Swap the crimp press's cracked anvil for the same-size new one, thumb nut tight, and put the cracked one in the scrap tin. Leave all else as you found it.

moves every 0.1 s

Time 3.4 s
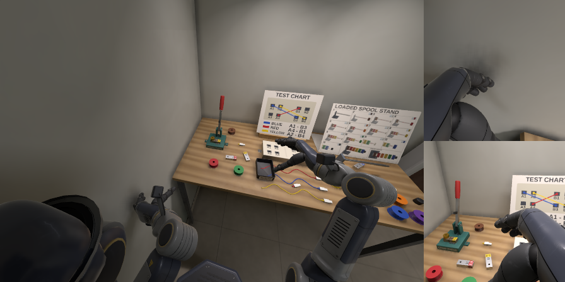C543 R560596337442570542530471591096t515488623i521606624m504606625r487607622l472604602e562632252 L451621313496554584597482515096t515512623i521394624m504394625r487393622l472396602e447620211

R499499499 L500500499
B503498502
B510492508
R501500500 B520484517
B530477524
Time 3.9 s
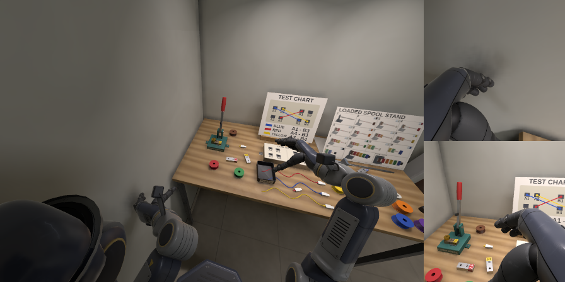C543 R560595337442570542530471591096t515488623i521606624m504606625r487607622l472604602e562632251 L452621313497553585597482515096t515512623i521394624m504394625r487393622l472396602e447620212

B538471530
L503500502 B544467535
B549464539
B551463541
B550463540
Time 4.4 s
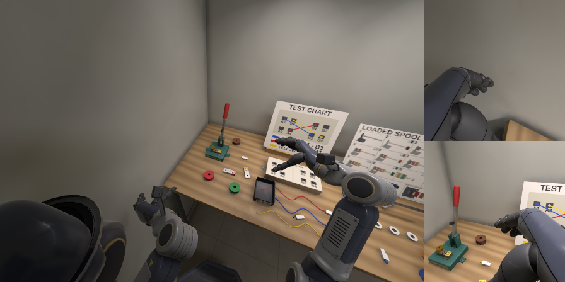C543 R560596337442570542531471591096t515488623i521606624m504606625r487607622l472604602e560632249 L451621312496554584597482515096t515512623i521394624m504394625r487393622l472396602e444620210

B546465537
B541469534
B535474529
B527479522
B517486514
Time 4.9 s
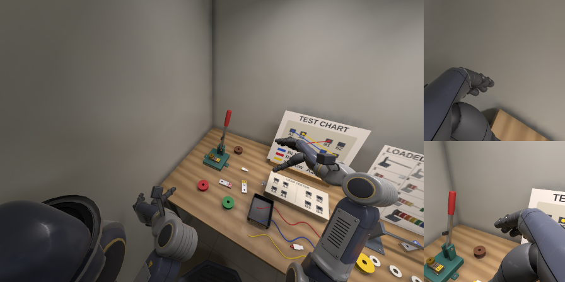C543 R559596336442570541530472591096t515488623i521606624m504606625r487607622l472604602e560632250 L451621312496554584597483516096t515512623i521394624m504394625r487393622l472396602e445619209

B507494506
hold
hold
hold
hold
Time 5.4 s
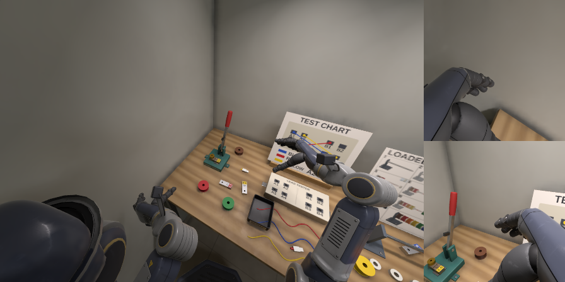C543 R560596337442570542530471591096t515488623i521606624m504606625r487607622l472604602e563632252 L452621313496554584597482515096t515512623i521394624m504394625r487393622l472396602e447620211

hold
hold
hold
hold
hold
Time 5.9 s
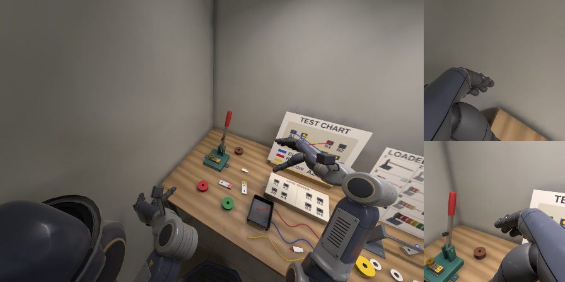C543 R560596337442570542530471591096t515488623i521606624m504606625r487607622l472604602e562632252 L452621312496554584597482516096t515512623i521394624m504394625r487393622l472396602e447620211

R500500500 Li498500500m500512501r500507501l500501500
L500500500i496500500m500543488r500533498l502518507
Li495500500m501559464r502562474l505549500
Lm502545454r502556453l507563475
Li498500500m502521464r503532451l505545455
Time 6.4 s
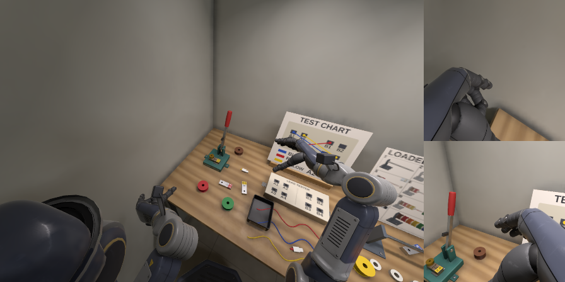C543 R560596337442570542530471591096t515488623i521606624m504606625r487607622l472604602e562632252 L452621313496554584597482516072t515512623i516396624m505454586r490458588l477455593e447620211

Lm501505484l503517458
Lm501502493r500501490l500501479
Lm500500496l501500496
Rm500499500 Lm500500497r500500498l501500498
Ri498500500m500488501r500494501l500499500
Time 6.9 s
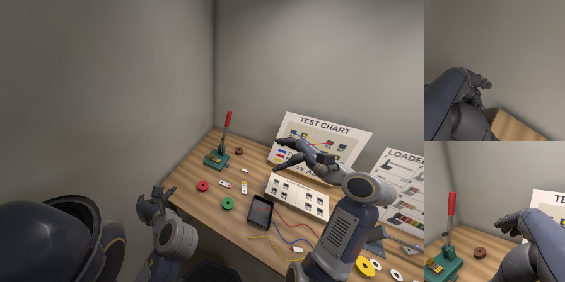C543 R560596337442570542530471591096t515488623i521606624m504606625r487607622l472604602e562632252 L452621313496554584597482516072t515512623i516395624m506456575r490460569l479462561e447620211

Ri496500500m500457488r500467498l502482507 Lr500500498
Ri495500500m502442464r502438474l505451500 Lr500500498l500500499
Rm502455454r502444453l507437475
Ri498500500m502479465r503468451l505455452 Lr500499499
Rm501495484r502492471l503482460 Lr500499499
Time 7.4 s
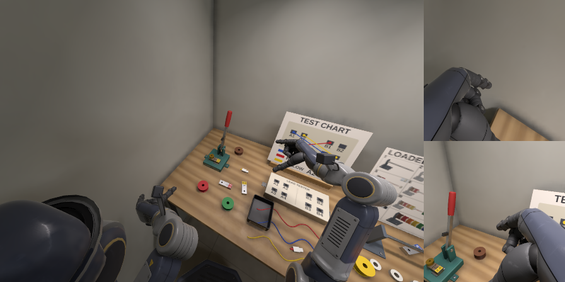C543 R560596337442570542531471591072t515488623i516604624m506544580r490540575l479537571e562632252 L452621313496554584597482516072t515512623i516395624m506456575r490460567l479461560e447620211

Rm500498493r500499490l500500480
Rm500500495l501500497
R497503499499500500500t500507501i499493501r500501496l501501497 Lt500493501i499507501
R492511500498500500500t500512501i499489501 L500500500t500488501i499511501
R485520502496501500500t500513501i500488501 Lt500488501i500512501
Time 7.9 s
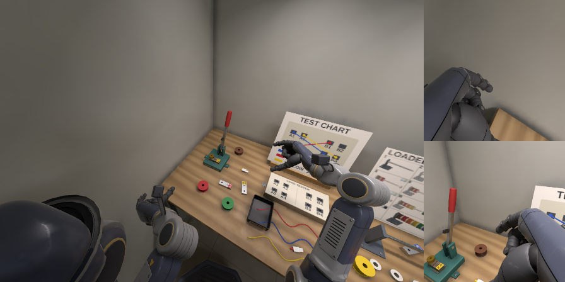C543 R558600337442571540531474591059t515497624i515596625m506544574r490540567l479539560e561632251 L452621313496554584597482516058t515503624i515404625m506456575r490460566l479461560e447620211

R480527503494502500500t500513500i500487500l500500499 L500500500t500487500i500513500
R477532503493502500500t500513500i500487500 Lt500487500i500513500
R475535504491502500500t500513500i500487500 Lt500487500i500513500
R475536504490502500500t500502500i500497500 L500499499t500487500i500511500
R475536504491502500500t500515499i501486499m500500499r500500499l500500499 Lt500486499i501514499m500500499r500500499l500499499
